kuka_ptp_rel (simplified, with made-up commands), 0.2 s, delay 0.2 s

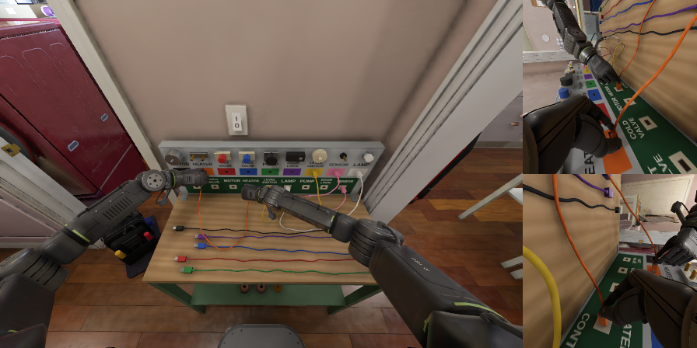R joints 49 15 -75 71 31 -23 -38, 614 48 864, 75 0 -66, 1 100 0, 0, tips 14 32 105, 14 44 106, 6 38 52, -9 36 47, -18 35 43. L joints 38 52 -47 89 91 -34 -99, 613 236 954, 77 -1 -64, 1 100 0, 6, tips 13 -26 105, 13 -53 105, 5 -36 63, -9 -34 55, -18 -33 50. Torso joints 789. Base. Head 0 45. Camera 131 0 1463, 71 0 -71, 0 -100 0

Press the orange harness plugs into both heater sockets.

L: GRIP(0.0)
L: SET_thumb({thumb_x 0.5, thumb_y -1.6, thumb_z 0.0})
L: SET_index({index_x 0.5, index_y 1.6, index_z -0.1})
L: SET_middle({middle_x 0.1, middle_y 0.2, middle_z -2.3})
L: SET_ring({ring_x 0.0, ring_y 0.0, ring_z -1.0})
L: SET_little({little_x 0.5, little_y 0.0, little_z -1.3})
